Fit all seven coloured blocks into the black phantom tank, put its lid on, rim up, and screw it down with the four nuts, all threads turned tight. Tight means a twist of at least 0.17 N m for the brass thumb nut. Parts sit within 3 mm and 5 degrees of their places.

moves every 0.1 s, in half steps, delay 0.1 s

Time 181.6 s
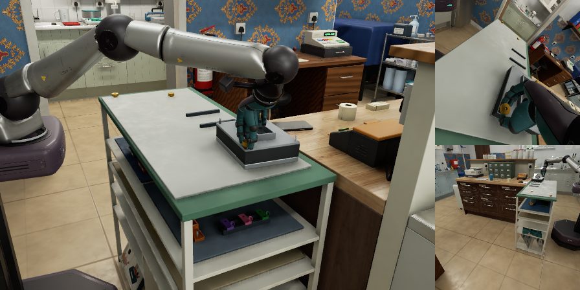C523 R519588463500600500473500596024t515527624i523565625m506566625r490541566l479539560e446527460

R497500499500526500500t500503500
R497498499500550500500t500506499i500496499m500498499e468446508
R497498499500576500500t502523492i498488496m500490495r500500498l500501498
R496498500500600500500t505537482i497481492m499483491r500500497l501500497
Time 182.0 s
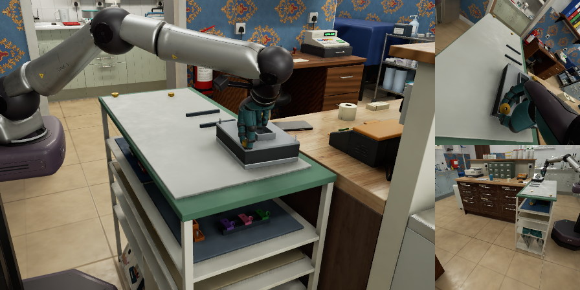C523 R519589463500600500493500600019t514530624i524563625m506563625r490541566l479539560e441519461

R496498500501614497500m499483492l501501497
R496496502501622497500t505534484i497481493r500500497l501501497
R496496502499624498500t505532485m500484493r500500497e425418564
R496496502500624500500t505529487i497483494m500486494l500500498
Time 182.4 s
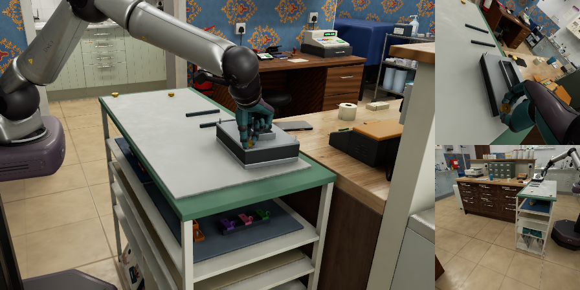C523 R519589463500600500558500581015t514532623i524562625m505562624r490541562l479540556e428503468

R496498502499624498500t504524491i498487496m501489496r500500497l500500498
R496498502499620498500t503518494i498490497m501492497l500500498
R496498502497616499500t502512496i499492497m501494498r500501497l500501498
R497500504498612501500t502508498i499494498m500495498l500501498e489508645
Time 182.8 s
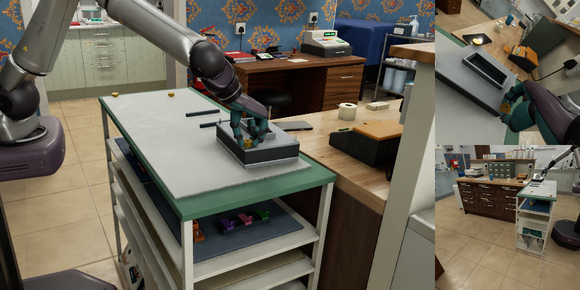C523 R519589463500600501598500520016t515532624i524563625m506563625r490541559l479540553e419495484

R497500504498610501500t502506499m500496499r500501498
R497500504497610499500t502509498i498492498m499494498r499501499l500501499
R499498503497612499500t503516495i498489497m499491497e526610693
R500496504496616500500t503520493i498487496m499489496r499501499
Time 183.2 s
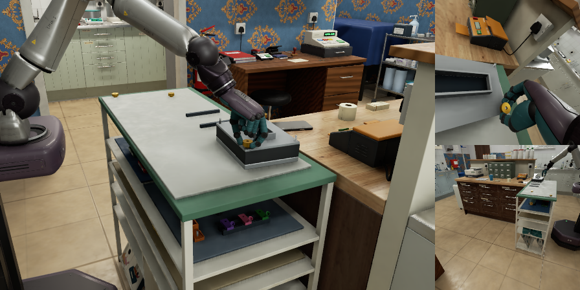C523 R519589464500600502589501454017t515531624i524564625m506563625r490542557l478542552e421504513

R500496504496620502500t502519493m500490496r500501499
R500496504496624502500t502518494m500492497
R500496504496626502500t502517495i497490497
R502498504496626502500t502516495m500493497
